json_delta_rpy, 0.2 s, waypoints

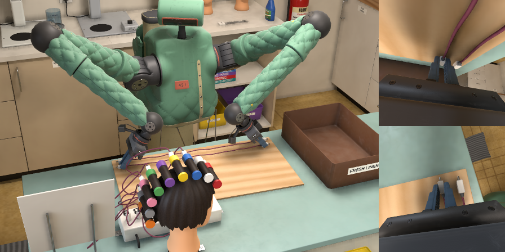R 528 -460 24, -9 -57 -82, -99 16 0, 12. L 619 122 24, 10 63 -77, -99 16 0, 12. Base. Camera 2145 -909 1210, -78 35 -52, 41 91 0

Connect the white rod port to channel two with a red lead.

{"right": {"position": {"x": -0.3, "y": 0.0, "z": -0.7}, "grip": 0.00}, "left": {"position": {"x": -0.2, "y": 0.0, "z": -0.1}, "grip": 0.00}}
